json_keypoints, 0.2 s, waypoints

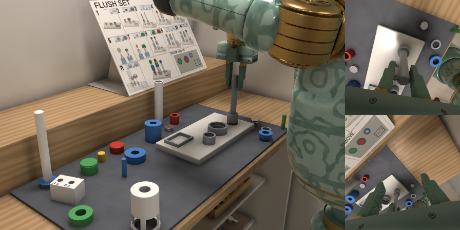R 561 -145 299, 0 0 -100, -28 -96 0, 68. L 406 -21 157, 1 0 -100, -96 -28 -1, 27. Base. Camera -264 810 483, 70 -61 -38, -66 -75 1
{"right": {"points": [561.1, -145.3, 418.7, 573.5, -103.1, 298.7, 549.2, -187.7, 298.8]}, "left": {"points": [404.6, -21.3, 276.7, 383.8, -27.7, 156.4, 428.6, -14.4, 157.1]}, "base": [0.0, 0.0, 0.000]}

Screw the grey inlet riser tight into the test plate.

{"right": {"points": [561.2, -145.7, 418.6, 573.6, -103.5, 298.6, 549.4, -188.1, 298.6]}, "left": {"points": [404.7, -21.9, 277.2, 384.0, -29.2, 156.9, 428.4, -14.4, 157.5]}, "base": [0.1, 0.0, 0.000]}
